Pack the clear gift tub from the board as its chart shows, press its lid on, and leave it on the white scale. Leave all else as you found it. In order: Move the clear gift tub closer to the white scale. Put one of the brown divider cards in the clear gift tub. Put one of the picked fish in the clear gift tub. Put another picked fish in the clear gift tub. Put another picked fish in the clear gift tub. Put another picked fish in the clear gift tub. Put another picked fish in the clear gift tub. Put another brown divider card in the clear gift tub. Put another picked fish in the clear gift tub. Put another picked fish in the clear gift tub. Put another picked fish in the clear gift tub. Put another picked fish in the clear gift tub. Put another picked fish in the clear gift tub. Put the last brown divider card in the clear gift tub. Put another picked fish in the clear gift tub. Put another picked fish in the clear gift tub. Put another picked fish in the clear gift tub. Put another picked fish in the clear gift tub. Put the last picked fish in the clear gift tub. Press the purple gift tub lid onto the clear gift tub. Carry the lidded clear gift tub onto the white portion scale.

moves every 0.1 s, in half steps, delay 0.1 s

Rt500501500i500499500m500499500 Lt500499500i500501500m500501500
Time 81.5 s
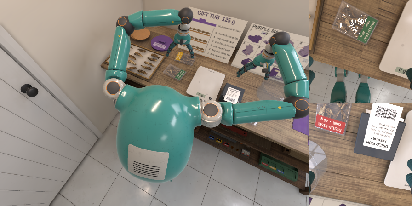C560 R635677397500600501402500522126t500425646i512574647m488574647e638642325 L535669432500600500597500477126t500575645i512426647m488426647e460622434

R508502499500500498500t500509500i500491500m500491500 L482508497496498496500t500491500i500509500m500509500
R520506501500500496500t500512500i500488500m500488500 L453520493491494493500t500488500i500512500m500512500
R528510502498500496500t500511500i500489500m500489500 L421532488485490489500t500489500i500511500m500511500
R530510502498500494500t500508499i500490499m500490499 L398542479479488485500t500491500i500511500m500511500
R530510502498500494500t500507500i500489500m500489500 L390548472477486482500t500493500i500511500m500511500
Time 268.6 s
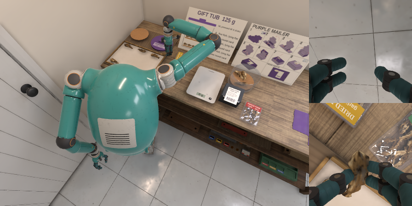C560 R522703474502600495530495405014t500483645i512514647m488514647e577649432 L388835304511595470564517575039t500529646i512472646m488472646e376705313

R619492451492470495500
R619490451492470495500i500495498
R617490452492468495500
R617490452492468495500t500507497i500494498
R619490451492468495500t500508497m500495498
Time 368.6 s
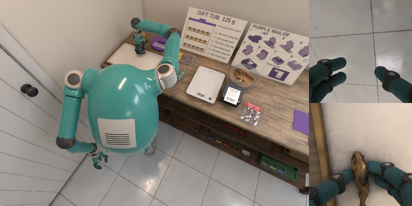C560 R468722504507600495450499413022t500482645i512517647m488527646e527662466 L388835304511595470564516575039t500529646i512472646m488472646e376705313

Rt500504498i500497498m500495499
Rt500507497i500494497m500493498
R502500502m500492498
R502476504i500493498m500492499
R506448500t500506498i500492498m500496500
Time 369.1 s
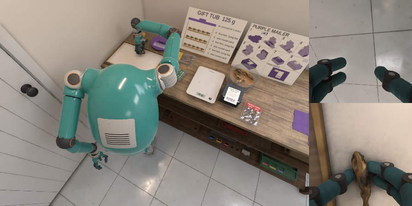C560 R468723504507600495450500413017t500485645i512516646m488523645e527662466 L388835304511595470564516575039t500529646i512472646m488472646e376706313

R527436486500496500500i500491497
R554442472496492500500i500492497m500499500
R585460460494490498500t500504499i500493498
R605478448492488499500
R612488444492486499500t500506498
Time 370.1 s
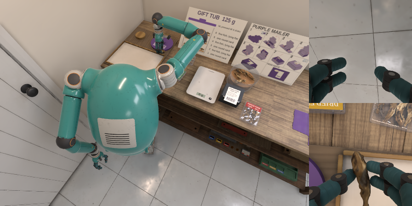C560 R510706484510599489466493406015t500485645i512516647m488521645e564652446 L388835304511595470564516575039t500529646i512472646m488472646e376706313

R612486446492486499500t500506498i500492497m500499500
R612488446490486499500t500504499i500493498
R610488446490486501500t500505498
R610488444492486501500m500499500
R610488444492486499500
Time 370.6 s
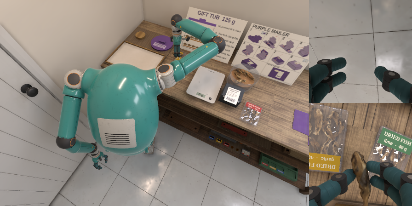C560 R541702469512598483479486403016t500485645i512516647m488521645e582648422 L388835304511595470564516575039t500529646i512472646m488472646e376705313

R610486446492486499500
R612488446490486501500
R612488444490486501500
R612488444492486501500
R612486446492486501500e501488430
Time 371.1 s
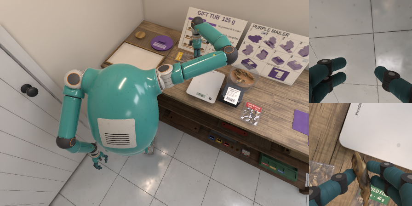C560 R571699454514596477492478403016t500485645i512516647m488521646e589642397 L388835304511595470564516575039t500529646i512472646m488472646e376705313

R610488446492486501500e498492442
R612488446492486499500i500491497m500497499e496492448
R612488444490486499500t500506498e495490456
R610488444490486501500e496494466
R612490444490486501500
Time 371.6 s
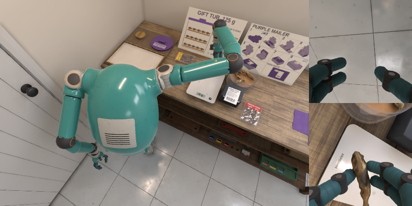C560 R602695439517594472504471405016t500485645i512516647m488521645e588639381 L388835304511595470564517575039t500529646i512472646m488472646e376705313

R612494446492486501500t500507498i500491497
R612498444492486501500
R610500446492486501500
R609502448490486501500m500497499
R601504453492486501500e507512520
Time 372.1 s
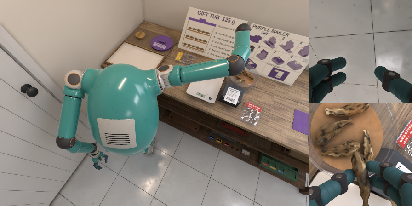C560 R633694424519592466516463408015t500485645i512516647m488520645e587638378 L388835304511595470564516575039t500529646i512472646m488472646e376705313

R578502464494488500500
R550500476496492500500
R523502490
R508502497t500505498i500493497m500499500
hold
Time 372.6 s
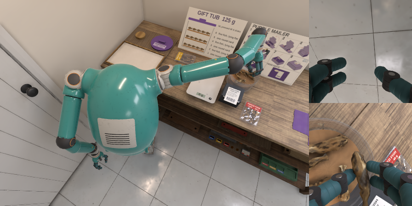C560 R651694415520591463524459412015t500485645i512516647m488520645e588640382 L388835304511595470564516575039t500529646i512472646m488472646e375706313

R500500502500500498500
Ri500493498
R500506500
R504528496
R505548492
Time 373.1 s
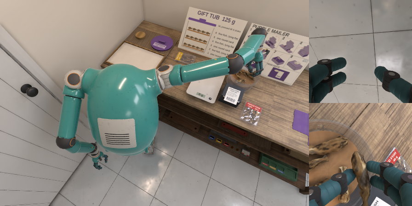C560 R651695415521590463524458412016t500485645i512516647m488521645e588640382 L388835304511595470564516575039t500529646i512472646m488472646e375705313

R503550492
R504542494
R502534496
R500528498
R500516500
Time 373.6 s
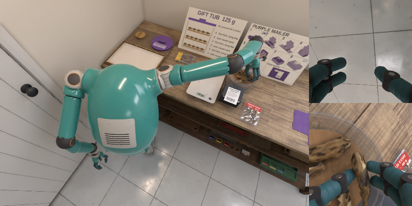C560 R652706413521590463524458412016t500485645i512516647m488521645e589640383 L388835304511595470564516575039t500529646i512472646m488472646e376705313

hold
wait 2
Rt500502499i500497499m500499500
Rt500499500i500501500m500501500
Rt500498500i500502500m500502500
Rt500497500i500503500m500503500
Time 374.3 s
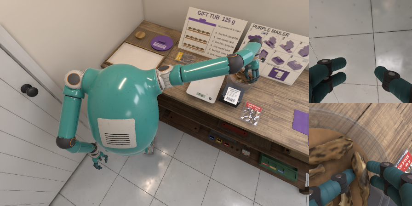C560 R652708413521590463524458412017t500484646i512516647m488521645e589641383 L388835304511595470564516575039t500529646i512472646m488472646e376705313

Rt500496500i500504500m500504500
Rt500491500i500508500m500508501
Rm500505501
Rm500502501
Rm500498501
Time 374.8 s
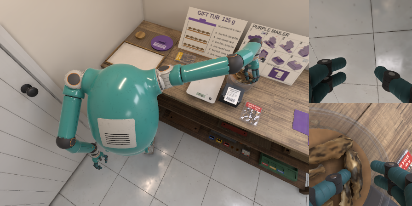C560 R652708413521590463524458412029t500478646i512522647m488526646e589641383 L388835304511595470564516575039t500529646i512472646m488472646e376705313

Rm500497500
R500486498i500502500m500498500
R500462500i500503500
R489442511i500501500
R472432530502504500500
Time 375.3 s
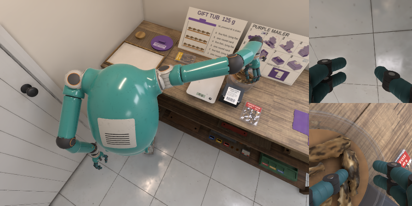C560 R652705413521590463524458412035t500474646i512526647m488526647e589640382 L388835304511595470564516575039t500529646i512472646m488472646e375705313

R446446552506508500500e500500498
R419474570508512499500e502506500
R404492581510514499500
R398496585512516499500
R398500585512516501500
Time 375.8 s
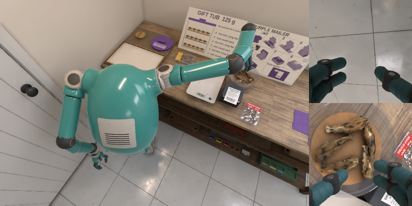C560 R635694428519592467517464408035t500474646i512526647m488526647e588640382 L388835304511595470564517575039t500529646i512472646m488472646e375705313

R398502584510516501500
R398506585510516501500
R400510585510516501500
R400512583510516501500
R398512584510516501500
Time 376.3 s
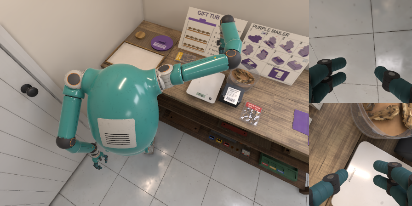C560 R607694451515595474503473404035t500474646i512526647m488526647e589642392 L388835304511595470564516575039t500529646i512472646m488472646e375706313

R400512585510516501500
R400512583510516501500
R400512583512516501500e483512573
R400512583512516503500
R400510583510516503500
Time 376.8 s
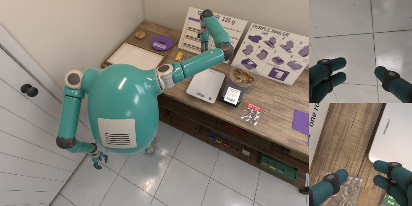C560 R582697471512597480490481402035t500474646i512526647m488526647e586646411 L388835304511595470564517575039t500529646i512472646m488472646e375706313

R400512583508516501500
R400512585510516501500
R400512583510516503500
R400512583510516503500
R400512583510516503500
